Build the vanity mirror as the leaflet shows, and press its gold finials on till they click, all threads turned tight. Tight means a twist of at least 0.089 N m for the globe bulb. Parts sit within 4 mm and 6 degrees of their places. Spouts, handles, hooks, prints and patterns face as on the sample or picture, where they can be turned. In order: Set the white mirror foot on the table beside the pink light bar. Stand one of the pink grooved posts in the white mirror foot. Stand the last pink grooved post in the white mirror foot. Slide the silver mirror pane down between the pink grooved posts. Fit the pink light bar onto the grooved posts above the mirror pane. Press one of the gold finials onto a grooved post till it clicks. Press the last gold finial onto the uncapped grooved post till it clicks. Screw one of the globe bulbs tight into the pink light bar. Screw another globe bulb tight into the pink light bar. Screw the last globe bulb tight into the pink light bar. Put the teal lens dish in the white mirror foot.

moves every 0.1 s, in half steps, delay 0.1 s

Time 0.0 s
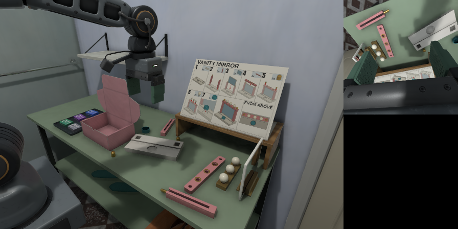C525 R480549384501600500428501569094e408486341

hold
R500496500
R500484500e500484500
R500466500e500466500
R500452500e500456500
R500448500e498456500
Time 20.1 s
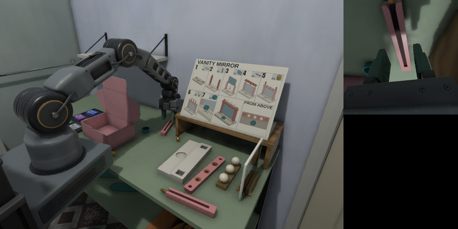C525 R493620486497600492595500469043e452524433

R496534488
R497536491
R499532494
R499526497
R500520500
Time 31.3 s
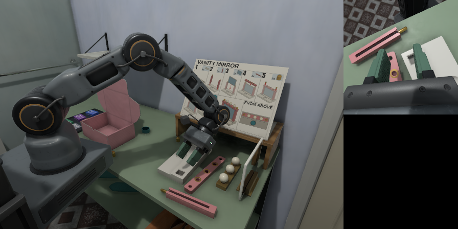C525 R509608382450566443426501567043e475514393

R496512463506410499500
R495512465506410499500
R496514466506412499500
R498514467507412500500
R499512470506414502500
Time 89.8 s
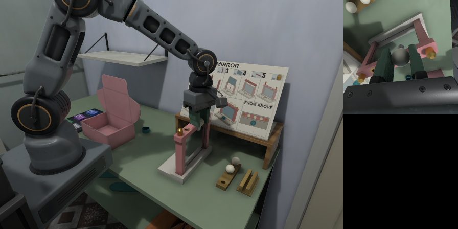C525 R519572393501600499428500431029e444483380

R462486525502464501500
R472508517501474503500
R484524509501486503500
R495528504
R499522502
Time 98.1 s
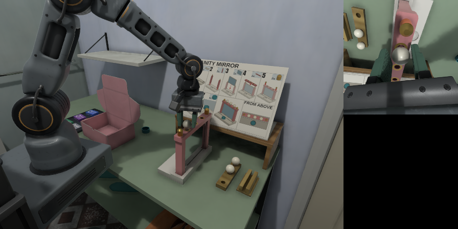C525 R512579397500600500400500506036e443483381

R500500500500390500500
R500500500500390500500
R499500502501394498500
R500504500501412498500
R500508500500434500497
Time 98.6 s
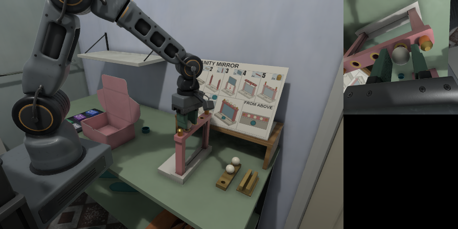C525 R512580397501600500437501423036e443483381

R500508500500464500500
R500502500500488500500
R500500500500498500497
hold
R500500500500502500497
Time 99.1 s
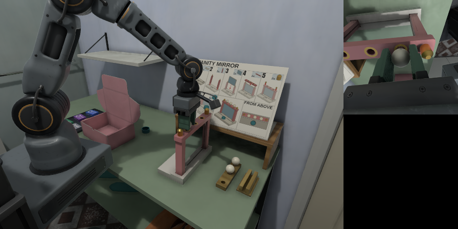C525 R512581397501600500450500413030e443483382

hold
R500500500500500500500
hold
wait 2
R500500500500526500500
R500500500500556500500
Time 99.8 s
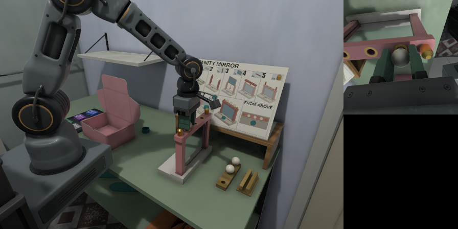C525 R512581397501600500450500414029e443483382

R500500500500586500500
R500500500500598500500
R500500500500582500500
R500500500500556500500
R500500500500542500500
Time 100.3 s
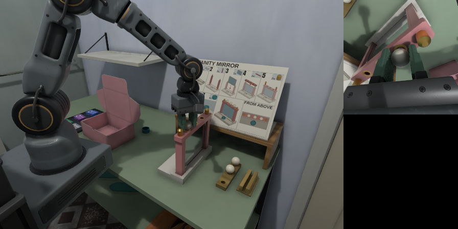C525 R512581397501600500405501469029e443483381

R500500500500538500500
R500500500500536500500
R500500500500544500500
R500500500500570500500
R500500500500596500500
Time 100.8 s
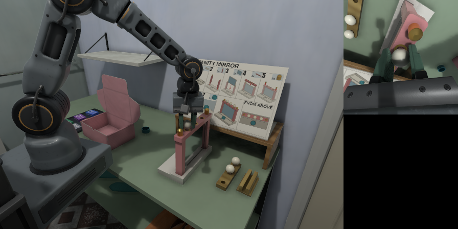C525 R512581397501600500400501508029e443483381

R500500500499610502500
R500500500499616502500
R500500500500616500500
R500500500500616500500
R500500500500616500500
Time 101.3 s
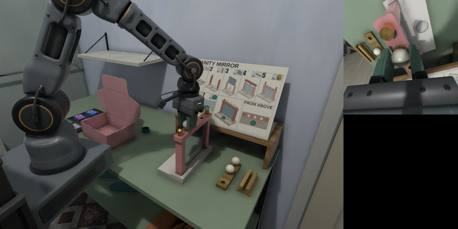C525 R512581397500600500453500588029e443483382

R500500500500614500500
R500500500500616500500
R500500500500610500500
R500500500500466500500
hold
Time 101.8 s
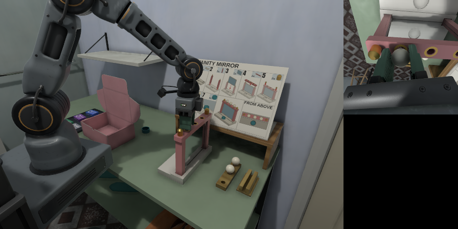C525 R512581397501600500545499589029e443483382

hold
hold
hold
R500500500500512500500
R500500500500526500500
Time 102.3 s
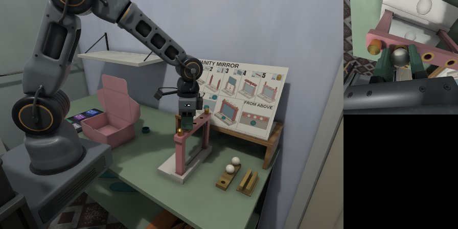C525 R512581397500600500510500600029e443483382

R500500500500532500500
R500500500500530500500
R500500500500518500500
hold
hold
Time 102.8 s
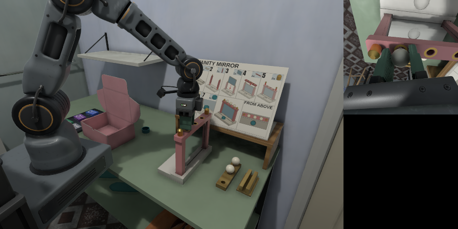C525 R512581397500600500532500595029e443483382

R500500500500526500500
R500500500500556500500
R500500500500584500500
R500500500500602500500
R500500500500610500500
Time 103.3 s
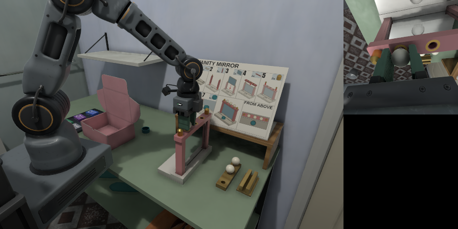C525 R512581397501600500570499571029e443483381

R500500500500614500500
R500500500500616500500
R500500500500616500500
R500500500499616502500
R500500500500466500500
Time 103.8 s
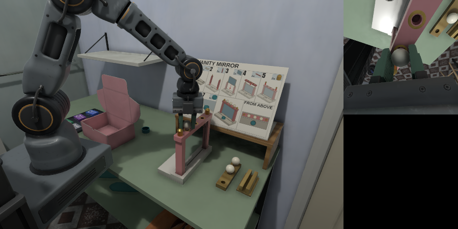C525 R512581397501600501599499486029e443483381

hold
hold
hold
R500500500500500500497
R500500500500506500500
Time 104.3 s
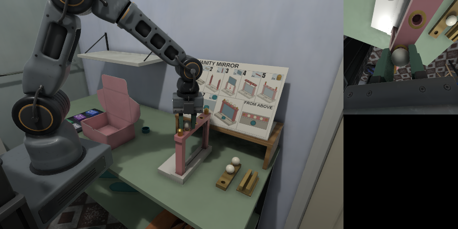C525 R512581397501600500600499501029e443483381

R500500500500518500500
R500500500500526500500
R500500500500530500500
R500500500500526500500
R500500500500516500500
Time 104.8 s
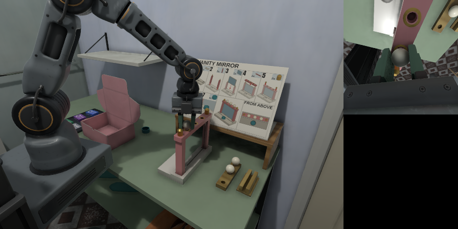C525 R512581397501600500598499482028e443483381

hold
hold
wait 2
R500500500500520500500
R500500500500540500500
R500500500500550500500
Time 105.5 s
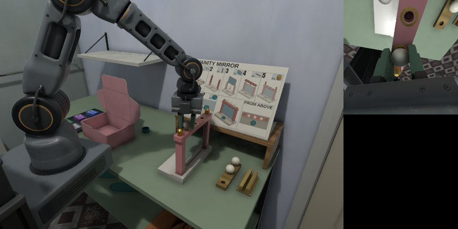C525 R512581397501600500596499473028e443483381

R500500500500548500500
R500500500500530500508
R500500500500514500500
hold
hold
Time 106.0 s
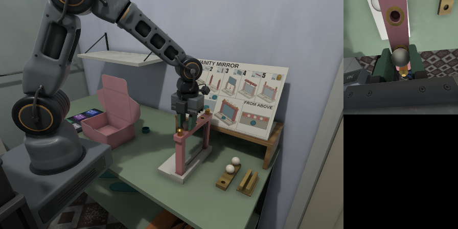C525 R512581397501600500584499445029e443483381

hold
hold
R500500500500500500510
R500500500500500500508
hold
hold
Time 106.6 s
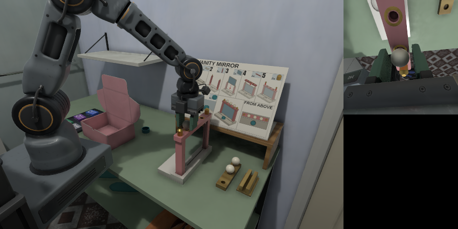C525 R512581397501600500583500445039e443483381

R500492500
R500478500
R503464499500498500500
R506458499500496500500
R513462499501488498508
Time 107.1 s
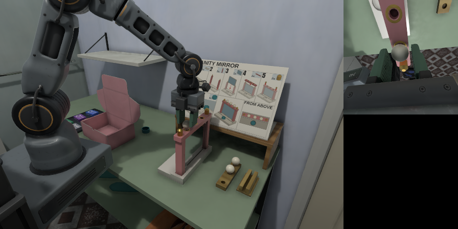C525 R512577397501600500584499445037e441482381

R522474500501480498500
R534486499503468499500
R546498497503456499500
R555508494503444499500
R559518494503434499500
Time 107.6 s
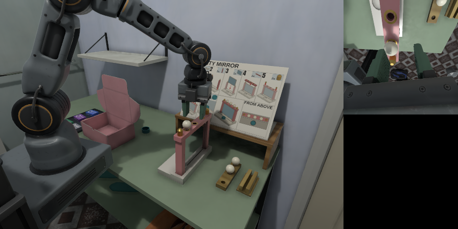C525 R519571397502600502594499466045e444483381

R559530494504426501500
R553542493503422499500
R549552492503418499500
R544558491503414499500
R543562490503412499500
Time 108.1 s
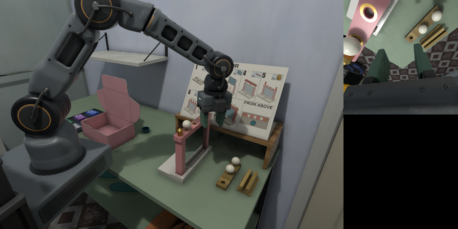C525 R535581395498600505592500538045e462495381

R541564489500412500500
R538564490500414500500
R537564489501414498500
R534564489499414497500
R528564490499416494500
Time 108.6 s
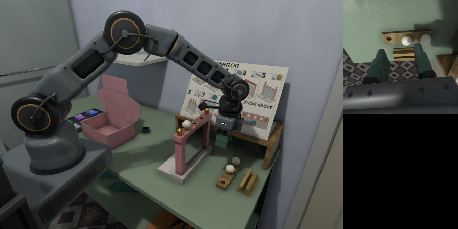C525 R544597392495600503544500590045e472507382

R522558493499422494500
R514550493500432493500
R509536494500448493500
R505526496502464494500
R504516498502480497500
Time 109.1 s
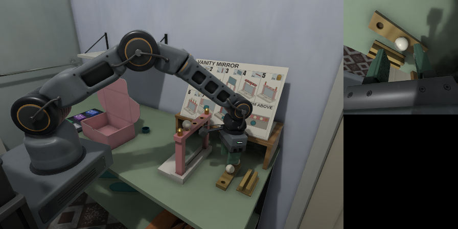C525 R550611390500600499477501597045e478516382

hold
hold
hold
hold
R503512502
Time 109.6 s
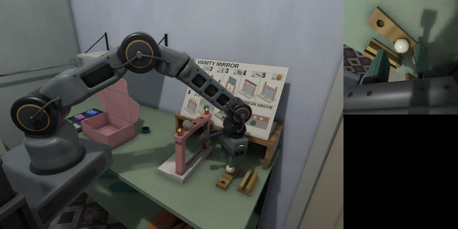C525 R550613390501600500472500596045e479517382

R508528503
R509538504
R508538503
R503532502
R500528500
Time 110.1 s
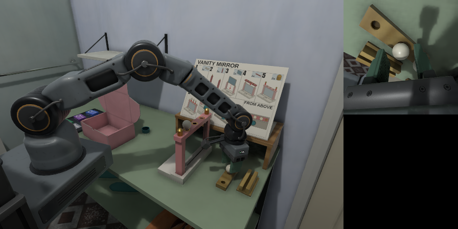C525 R552620390501600500472500596045e481522382

R500516500
hold
hold
hold
R500500500500500500497
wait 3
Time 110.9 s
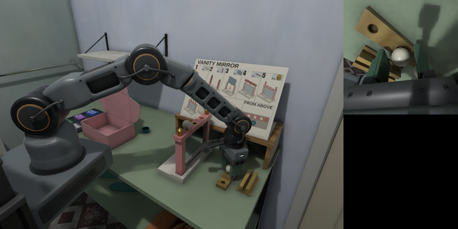C525 R552623390501600500472500596042e482525382

R500500500500500500497
hold
R500500500500500500497
hold
R500500500500500500497
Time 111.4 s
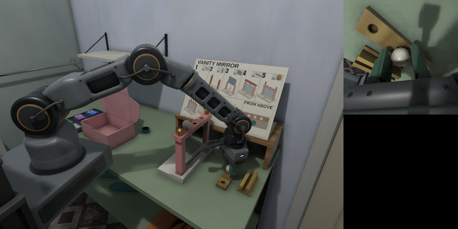C525 R552623390501600500472500596036e482525382

hold
R500500500500500500497
hold
R500500500500500500497
hold
R500492500
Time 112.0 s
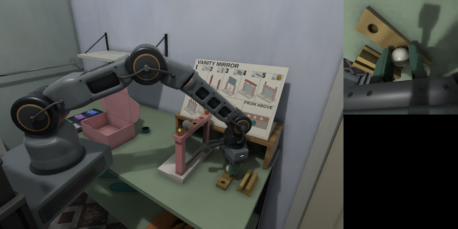C525 R552623390501600500472500596029e482525382

R500480500
R497458501500496500500
R492436504500490500500
R482416512500476500500
R468404519500456500500
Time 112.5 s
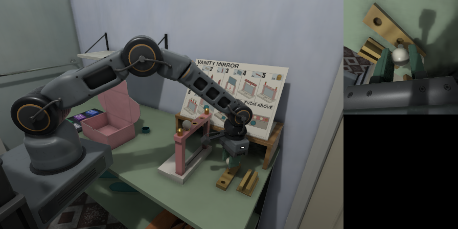C525 R551613391501600500467500594029e480519382

R453398526499438502500
R445394531499426502500
R440398535499420502500
R438398535500418500500
R437408537500420500500
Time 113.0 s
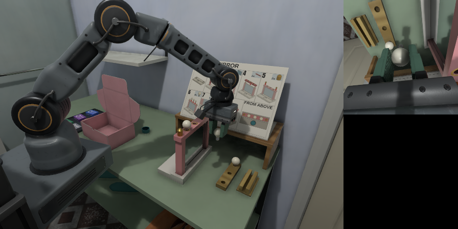C525 R538586399501600500419501558029e465499384

R437420537499424502500
R442440536499434502500
R450460531501446503500
R463486523502460501500
R474510516502472501500
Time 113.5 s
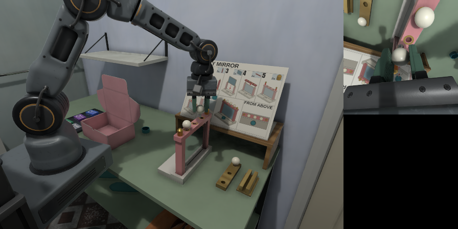C525 R523570407501600500400501503029e449486385

R483526510500482500500
R492528504
R497522501
R500512500
hold
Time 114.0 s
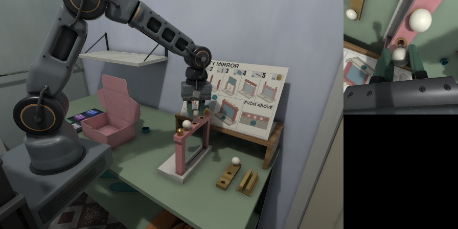C525 R520575409501600500400501492029e448486386

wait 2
R500502500
R500506500
R498510499
R498512499
R500512500
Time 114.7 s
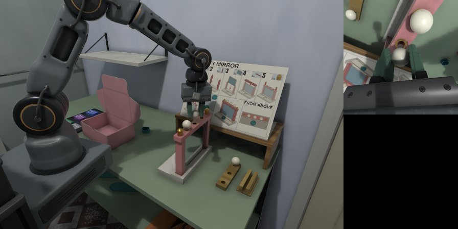C525 R520577409501600500400501492029e448486386

R500512500
R500512500
R500510500
R500510500
R500500500
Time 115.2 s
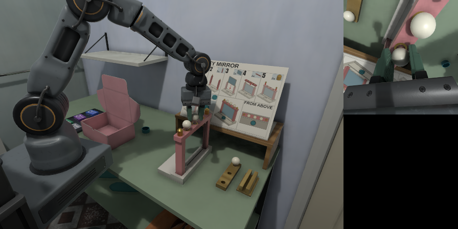C525 R520580409501600500400501492029e449487387

hold
hold
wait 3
R500500500500504500500
R500500500500526500500
R500500500500552500500
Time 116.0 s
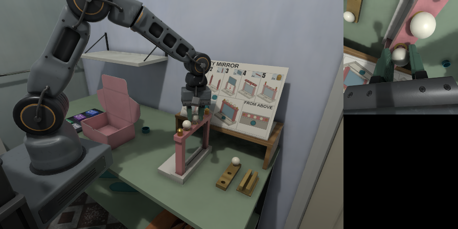C525 R520580409501600500400501499029e449487387

R500502500500580500500
R500502500500602500500
R500502500500614500500
R500502500500616500500
R500502500500616500500
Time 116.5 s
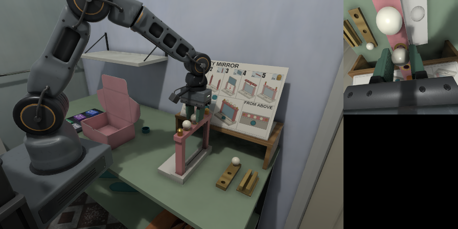C525 R520580409501600500437501577029e449487387

R500502500500616500500
R500502500500616500500
R500502500500616500500
R500502500500614500500
R500502500500614500500
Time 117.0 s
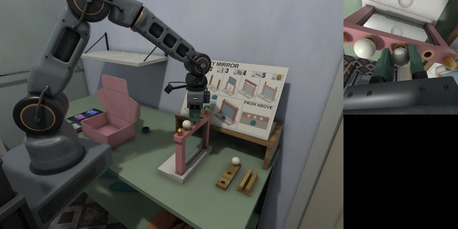C525 R520580409501600500535500594029e450487387

R500502500500616500500
R500502500500616500500
R500502500500614500500
R500502500500616500500
R500502500500614500500
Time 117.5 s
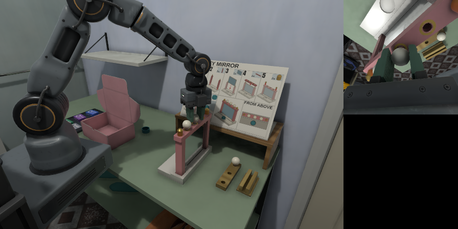C525 R520580409501600500597499526029e450487387

R500502500500614500500
R500502500500614500500
R500502500500612500500
R500502500500592500500
R500502500500570500507
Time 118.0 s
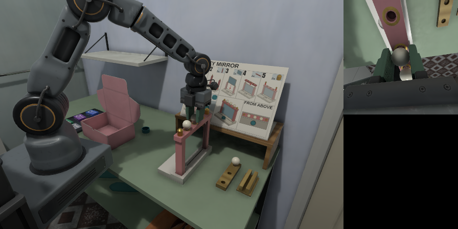C525 R520580409501600500568499427029e450487387

R500502500500540500500
hold
hold
hold
hold
R500500500500496500500
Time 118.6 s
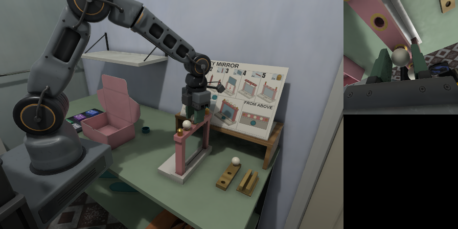C525 R520580409501600500554500416036e450487387

R502500501500478500500
R500500500500452500500
R500498500500422500500
R500498500500400500500
R500500500500390500500
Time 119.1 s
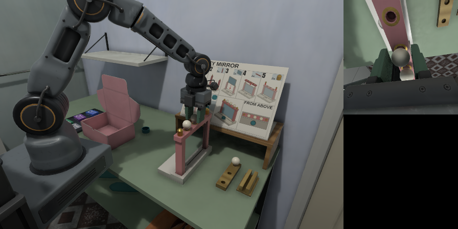C525 R520580409501600500589499454036e450487387

R500500500500386500500
R500500500500386500500
R500500500500388500500
R500500500500386500500
R500500500500386500500
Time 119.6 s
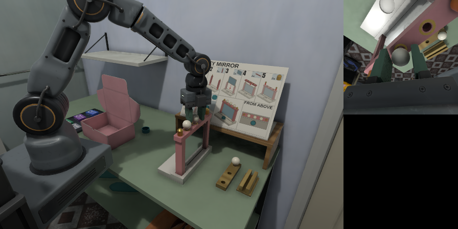C525 R520580409501600500585499552036e450487387

R500500500500386500500
R500500500500388500500
R500500500500388500500
R500500500500386500500
R500500500500386500500
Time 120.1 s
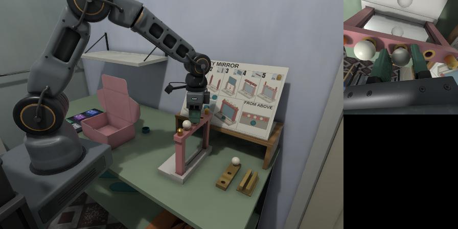C525 R520580409501600500509500600036e450487387

R500500500500388500500
R500500500500388500500
R500500500500386500500
R500500500500386500500
R500500500500388500500
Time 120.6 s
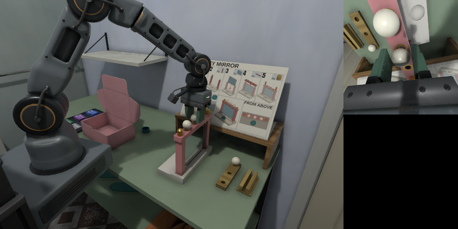C525 R520580409501600500420500559036e450487387

R500500500500386500500
R500500500500388500500
R500500500500386500500
R500500500500386500500
R500500500500386500500
